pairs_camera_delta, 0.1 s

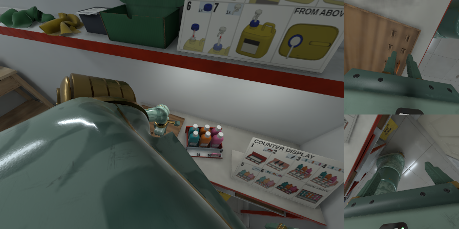R 399 465 402, 0 62 78, 55 66 -52, 110. L -56 124 719, 0 62 79, -32 75 -59, 26. Base. Head 57 51. Camera 791, 0 -62 -78

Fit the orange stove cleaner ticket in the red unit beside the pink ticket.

R: position x=+0 y=+0 z=+0 | L: position x=-50 y=-2 z=+20 rotation rx=+0.0 ry=+1.1 rz=+1.7 | base forward=+0 left=+0 turn_left=+0.0 | head pan=-0.1 tilt=+0.0
